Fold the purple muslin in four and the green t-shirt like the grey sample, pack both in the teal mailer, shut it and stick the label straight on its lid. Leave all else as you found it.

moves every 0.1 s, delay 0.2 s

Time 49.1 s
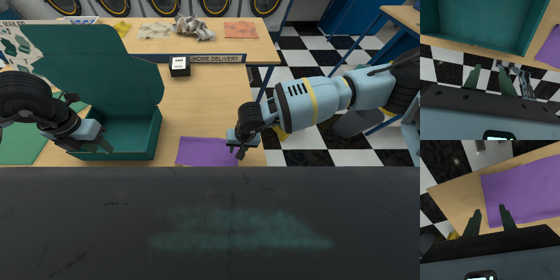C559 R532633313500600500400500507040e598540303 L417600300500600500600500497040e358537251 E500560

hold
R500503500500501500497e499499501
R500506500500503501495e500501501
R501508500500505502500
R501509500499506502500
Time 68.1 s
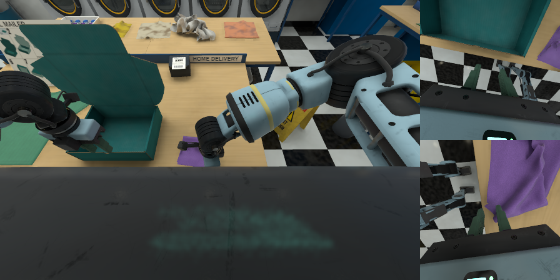C559 R503632299499600500489500599026e571542309 L417600300500600500600500497040e358537251 E500560

R502503498499508500500
R502503499500507500500
R502503498500506500500
hold
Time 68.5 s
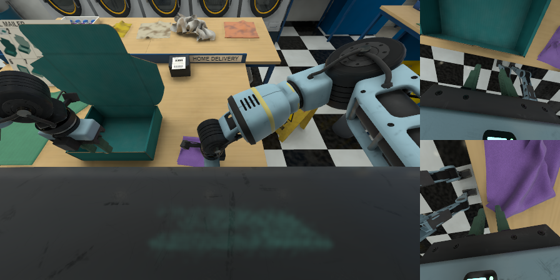C559 R504633298499600499500501600023e572543309 L417600300500600500600500497040e358537251 E500560

hold
hold
R501505500501500499500
R501509500
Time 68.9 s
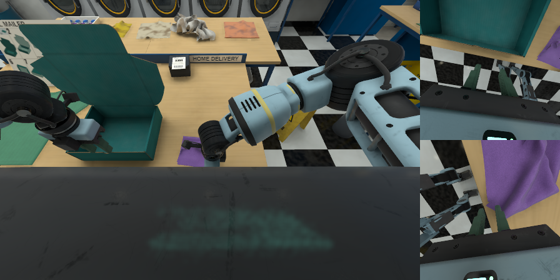C559 R505634297499600499503501600023e572543309 L417600300500600500600500497040e358537251 E500560

R501511500502500499500
R501510500
R501506499
hold
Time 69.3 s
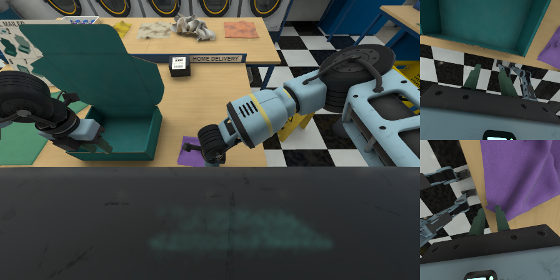C559 R505637297501600501503499600023e571545309 L417600300500600500600500497040e358537251 E500560

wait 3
R500501501
R500502501
R500503500
hold
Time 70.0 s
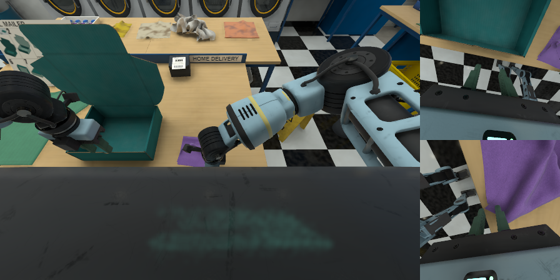C559 R505638297501600502503498600023e571546309 L417600300500600500600500497040e358537251 E500560

R500502500
R500502500500500500497
R500503500500500500496
hold
